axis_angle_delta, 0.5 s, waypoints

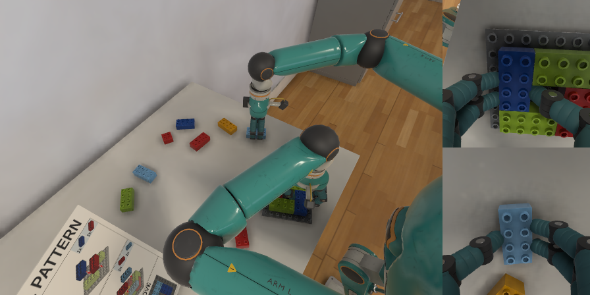R 584 -121 25, -2 2 -100, -55 83 3, 25, tips 0 -21 145, 12 21 147, -12 22 146. L 352 5 26, -3 -4 -100, 88 47 -5, 25, tips 0 20 143, 12 -22 145, -12 -22 146. Base. Camera 292 353 640, 43 -44 -79, -76 -65 -5

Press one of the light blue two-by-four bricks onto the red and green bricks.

right position: 0.1 0.0 0.0; gripper: 1.1; thumb: 0.0 2.4 -1.0; index: 0.0 -2.1 -0.7; middle: 0.0 -2.0 -0.7
left position: 0.1 -0.1 0.2; rotation: 0.35 0.93 0.05 1.0; gripper: 2.8; thumb: 0.0 0.1 0.0; index: 0.0 -0.1 0.0; middle: 0.0 -0.1 0.0
